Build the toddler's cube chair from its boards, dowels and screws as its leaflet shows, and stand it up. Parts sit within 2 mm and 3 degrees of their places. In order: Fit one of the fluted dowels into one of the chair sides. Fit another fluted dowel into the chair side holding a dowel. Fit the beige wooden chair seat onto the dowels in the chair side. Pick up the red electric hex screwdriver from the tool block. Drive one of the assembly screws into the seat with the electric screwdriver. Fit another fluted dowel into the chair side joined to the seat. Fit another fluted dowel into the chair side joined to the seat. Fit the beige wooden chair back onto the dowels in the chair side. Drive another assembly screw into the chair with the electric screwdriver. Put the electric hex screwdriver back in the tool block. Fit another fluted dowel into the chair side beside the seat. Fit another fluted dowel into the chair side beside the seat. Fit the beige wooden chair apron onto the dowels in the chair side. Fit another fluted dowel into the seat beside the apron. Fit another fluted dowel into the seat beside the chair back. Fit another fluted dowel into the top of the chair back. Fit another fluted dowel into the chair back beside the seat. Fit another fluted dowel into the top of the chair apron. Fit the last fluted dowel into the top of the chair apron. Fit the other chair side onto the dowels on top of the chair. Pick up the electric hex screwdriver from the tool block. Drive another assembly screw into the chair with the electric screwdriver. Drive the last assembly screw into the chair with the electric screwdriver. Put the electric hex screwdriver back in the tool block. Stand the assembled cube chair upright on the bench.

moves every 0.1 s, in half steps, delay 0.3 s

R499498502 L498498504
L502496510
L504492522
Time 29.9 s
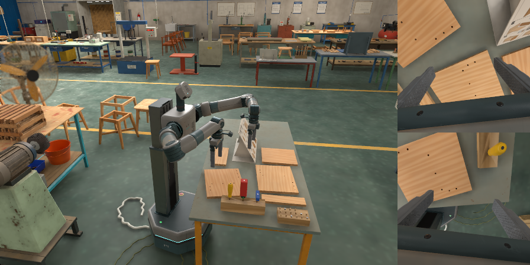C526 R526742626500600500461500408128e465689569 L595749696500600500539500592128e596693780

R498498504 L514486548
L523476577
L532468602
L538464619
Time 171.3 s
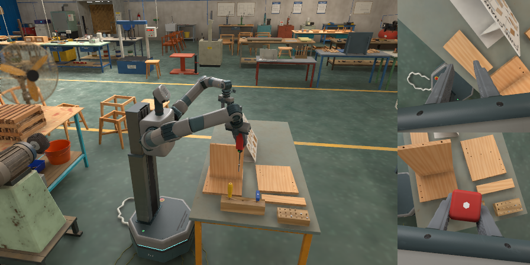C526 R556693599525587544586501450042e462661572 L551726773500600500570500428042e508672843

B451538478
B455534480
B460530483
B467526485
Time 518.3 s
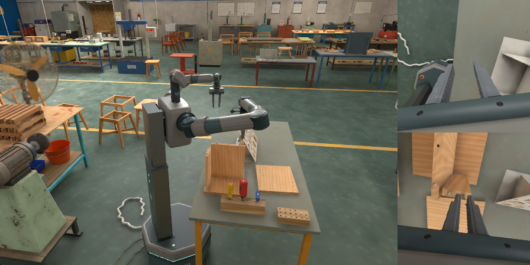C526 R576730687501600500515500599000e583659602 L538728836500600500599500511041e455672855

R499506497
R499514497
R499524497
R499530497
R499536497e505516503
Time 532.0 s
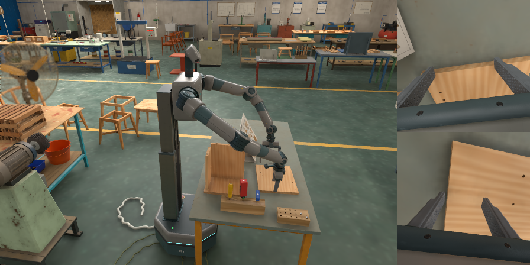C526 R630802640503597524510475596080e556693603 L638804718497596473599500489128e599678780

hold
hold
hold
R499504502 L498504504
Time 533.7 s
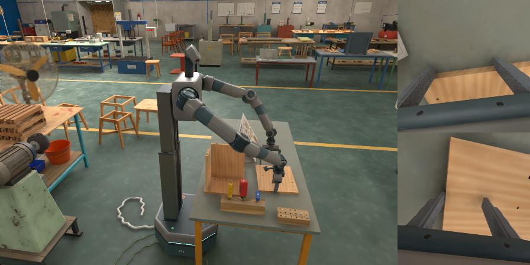C526 R630808642503597523511476597081e558697607 L638810717497596473599500489128e598682774

R500474522497500501500e514482507 Le492520503
R500460522496500500500e520472506
R501448525491500500500
R501438528486498502500 Le492524507
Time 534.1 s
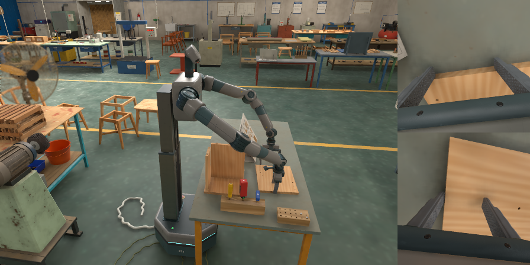C526 R630808642502598521511479597081e558696607 L639810717497597475599500489128e597683774

R501428532481498502500 L491496486
R503418538478500502500 L493496487
R503408547474500502500 L495494488e493522510
R505402552469500504500 L496492491e494522512
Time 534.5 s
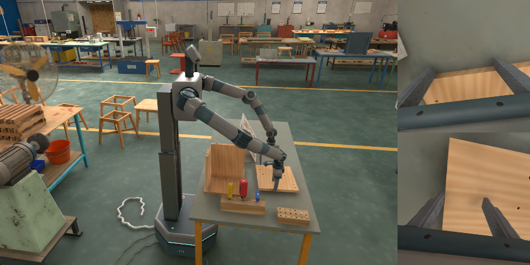C526 R630802642502599513511487598081e561689606 L639810717497597475599500489128e597683775

R501398546461500505500 L496496503e492520516
R502396548459500506500 L497498510e494520515
R503396556457500505500 L497498510e493518514
R504400561456500507500 L499498511e494516512
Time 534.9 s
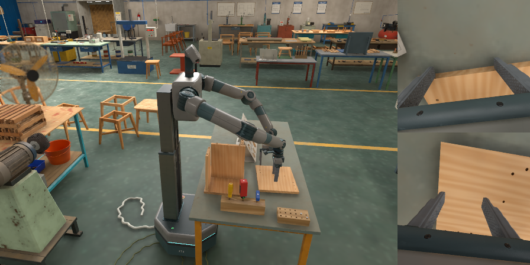C526 R631788648500600497511503599080e567678610 L638810715497596474599500489128e597685777

R506402571457500505500 L499496511
R505406577461500505500 L499496511498500499500
R506410584467500503500 L497496510488500501500
R506416589471500503500 L498494508476500503500
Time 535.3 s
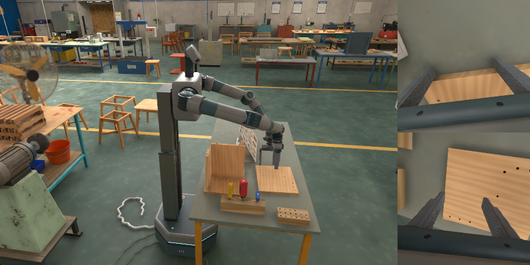C526 R632771657497596473511527596080e577666625 L638810717497596473599500489128e596687780

R507426591474500502500 L497494505466500505500
R507434591476500503500 L497494501460500504500
R506446589478500502500 L498494499460500504500
R506454584480500503500 L498494499461500502500
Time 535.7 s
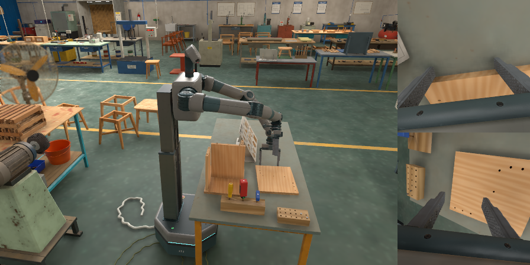C526 R633756671495589454510546588080e583659646 L638810718496594467599500489128e595689785

R504462579481500502500 L498494499463500501500
R503468572484500501500 L497494501468500501500
R503472567 L497494501470498502500
R504474563501500498500 L497494501474498502500
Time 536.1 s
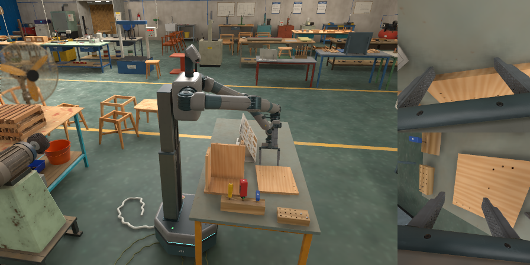C526 R635746686493582442509558581080e584658668 L639809718493584447599501489128e590699796

R504476563511498497500 L496496503
R504476563520498497500 L496496503491500500500
R504476565529500497500 L497496505
R504476565538500497500 L497498510
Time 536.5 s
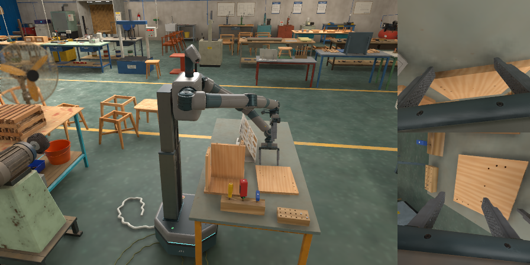C526 R636741699492578437509563577080e581661686 L639809719492573432599500489128e584708799

R504478563539500495500 L499496515
R502480557537500494500 L500496518
R501482550533500497500 L500496518
R500484543530500498500 L500496518
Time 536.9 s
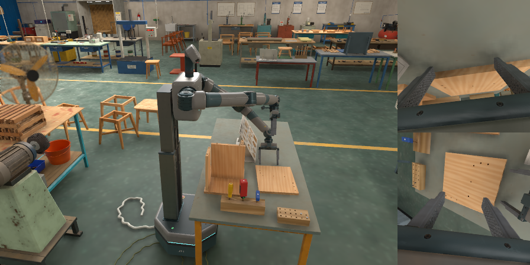C526 R638737710494586449510551585080e581657687 L639809720492571430599500489128e583710800

R499488536526500498500 L498496517
R499490529520500497500 L498496512
R498492517513500498500 L498498508
hold
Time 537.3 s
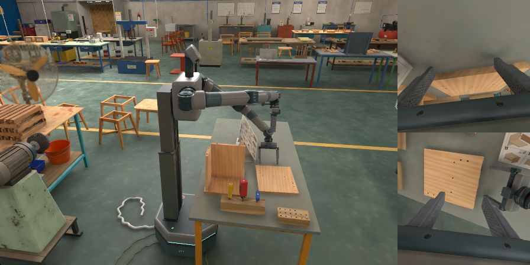C526 R639734720496595468510533594080e583653681 L639809723492571430599500489128e583710801

R497496501
L496496498
hold
hold
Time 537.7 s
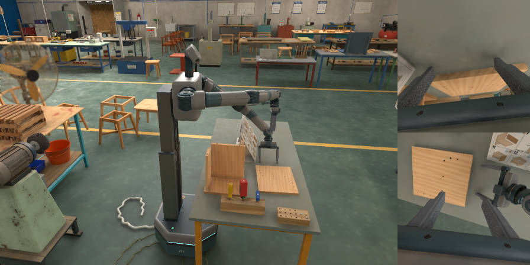C526 R639733724498597476511524596080e583652678 L639809725492571430599500489128e582710802

hold
hold
R494500495 L497496496
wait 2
L496496498
R497498496
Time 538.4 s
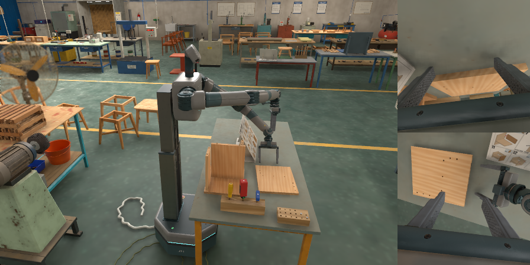C526 R639733724498597476511524597080e583652678 L639809725492571430599500489128e582710802

hold
hold
R495506488502500501500
R493514474504500500500
R492530451507500499500
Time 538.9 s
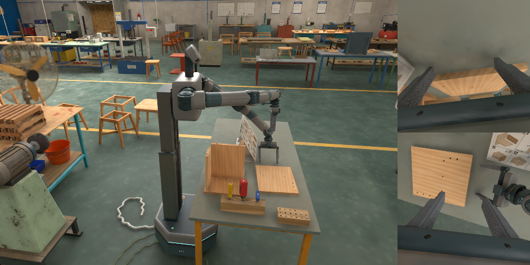C526 R639734724498597476511524597080e583652677 L639809725492571430599500489128e583710802

R490544427512500499500 L496496495
R487560408514500498500 L495488488
R485568398517500498500 L493480478
R484572392519500498500 L492466467504500500500
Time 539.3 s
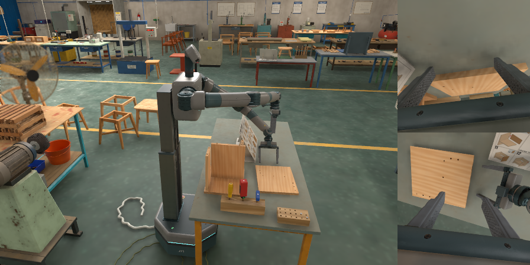C526 R638737719498598479511521597080e584653672 L639809725492570429599500489128e583710802

R484572392519500498500 L490462459512500499500
R484572392519500498500 L493472462530500498500
R485570393517500498500 L493488474550500494500
R486572392517500498500e466542397 L495498484562500494500
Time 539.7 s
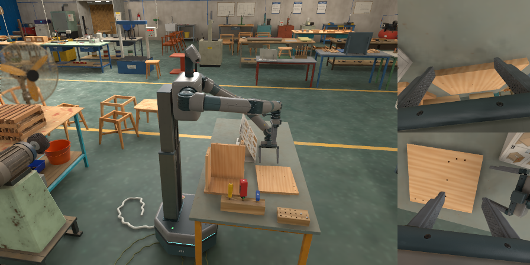C526 R636749702499599488511512599080e584658650 L639806721492571430599500489128e583708803

R485572391518500500500 L497500494565500493500
R485572391519500498500 L500500500553500494500
R485572391519500498500 L501498503539500495500
R485570393517500498500 Le506488454
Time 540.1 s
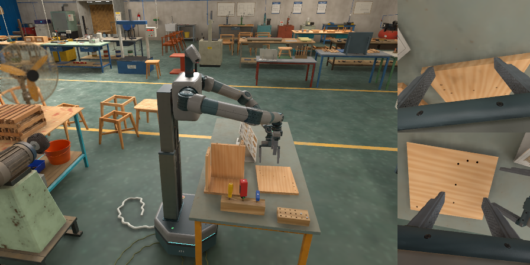C526 R634762684500600499511501599080e578665629 L638804717495588452599500489128e592693798

R485570393517500498500
R486570396517500498500
R487572394517502498500
R487572394517502498500
